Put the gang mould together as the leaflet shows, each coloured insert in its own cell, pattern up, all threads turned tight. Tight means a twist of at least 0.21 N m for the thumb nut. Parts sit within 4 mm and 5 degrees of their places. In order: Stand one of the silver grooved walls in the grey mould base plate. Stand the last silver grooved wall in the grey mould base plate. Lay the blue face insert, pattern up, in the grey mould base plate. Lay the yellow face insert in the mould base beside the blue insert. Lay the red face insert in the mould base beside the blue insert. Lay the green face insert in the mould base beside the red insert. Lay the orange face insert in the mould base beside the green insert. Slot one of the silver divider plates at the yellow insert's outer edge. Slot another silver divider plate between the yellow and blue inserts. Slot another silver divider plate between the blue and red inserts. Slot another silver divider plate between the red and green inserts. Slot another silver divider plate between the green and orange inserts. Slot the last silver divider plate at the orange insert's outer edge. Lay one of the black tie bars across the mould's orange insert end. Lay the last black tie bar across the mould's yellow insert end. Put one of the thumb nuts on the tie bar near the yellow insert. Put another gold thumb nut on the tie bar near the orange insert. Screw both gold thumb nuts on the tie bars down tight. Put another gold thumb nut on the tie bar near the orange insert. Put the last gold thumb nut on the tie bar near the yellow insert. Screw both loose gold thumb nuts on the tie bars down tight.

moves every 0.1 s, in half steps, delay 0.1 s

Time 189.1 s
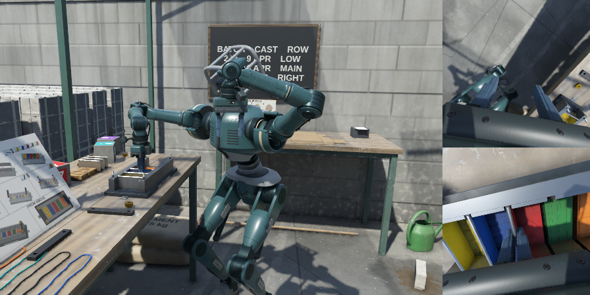C513 R412611600502600499514501599006e392551673 L504555534500600500402500482064e574527540

hold
hold
R500500500500500500515
hold
hold
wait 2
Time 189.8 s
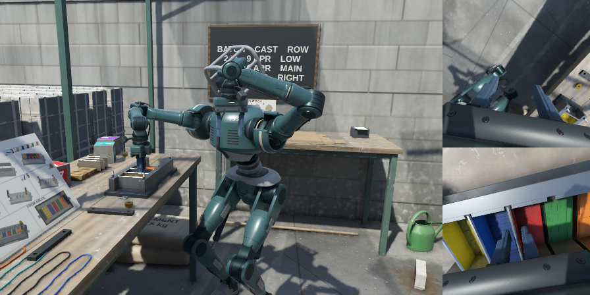C513 R412611600502600499514501599021e392551674 L504555534500600500402500482064e574527540

hold
R500494500
R500472500
R496450502
R472444516
R441452533
R422470546502502501500
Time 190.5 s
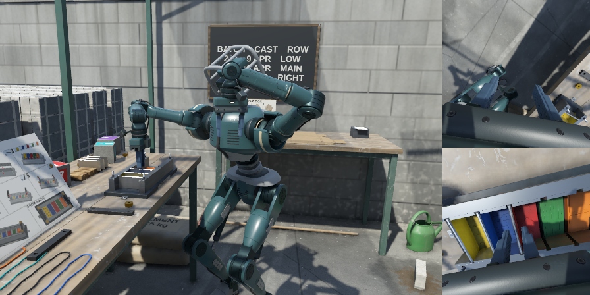C513 R409602601502600499514501599021e392548676 L504555534500600500402500482064e574527540

R411484550
R408490550
R407492552
R408494553e503502538
R410494551
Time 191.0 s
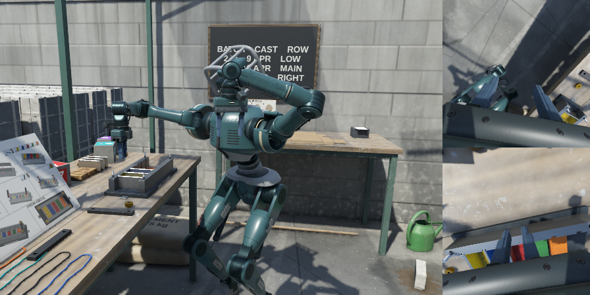C513 R385596614502600499515501599021e392550689 L504555534500600500402500482064e574527540

R410492551
R410492551
R408492550500500503500
R409492549
R411494550
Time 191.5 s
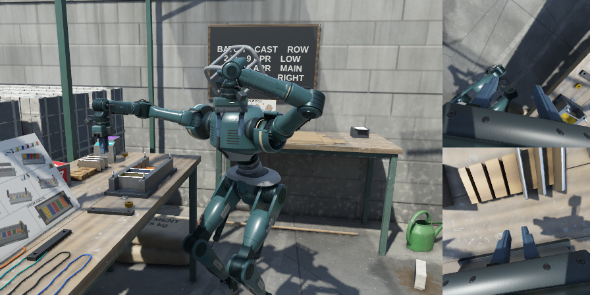C513 R360594628501600499515501599021e393551695 L504555534500600500402500482064e574527540

R415498548502502501500
R431510537
R453520524
R479514511
hold
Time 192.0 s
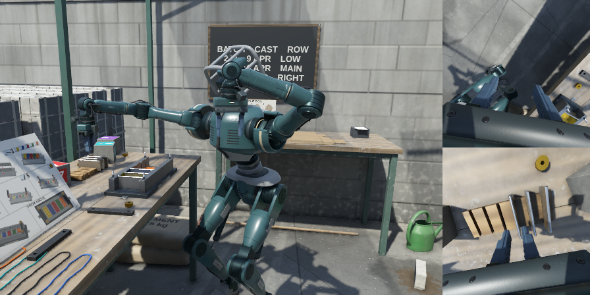C513 R340596640500600500516500599021e392552692 L504555534500600500402500482064e574527540

R500500500
hold
R498504499
R500524497
R498546496
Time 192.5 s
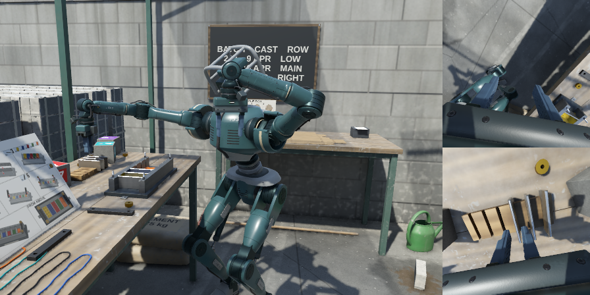C513 R339596640500600500516500599021e392552692 L504555534500600500402500482064e574527540

R497548498
R500540500
R502532501e501504506
R500528500
R498524499
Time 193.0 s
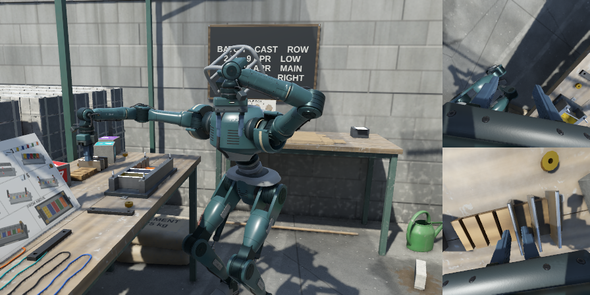C513 R339608640500600500516500599021e392555693 L504555534500600500402500482064e574527540

R500524500
R500514500
hold
hold
R500500500500498500480
hold
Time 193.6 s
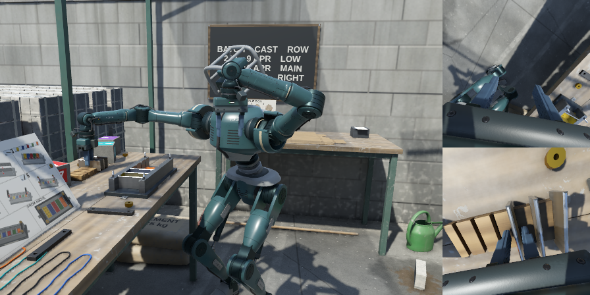C513 R339612640500600500516500599021e392557693 L504555534500600500402500482064e574527540

hold
hold
hold
hold
R500496500
R500474500
